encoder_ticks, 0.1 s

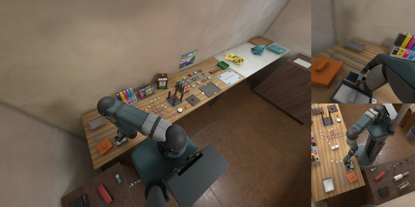R joints -31 79 117 -62 43, 417 257 62, 2 49 -87, 100 -4 0, 10, tips 16 30 124, 15 65 125, 7 44 69. Torso joints 937. Base. Camera -1 134 1016, 46 -31 -83, -55 -83 0
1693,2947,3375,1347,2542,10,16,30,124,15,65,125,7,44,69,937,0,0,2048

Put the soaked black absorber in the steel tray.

1694,2885,3425,1359,2541,0,16,44,119,17,52,121,7,44,67,937,0,0,2048
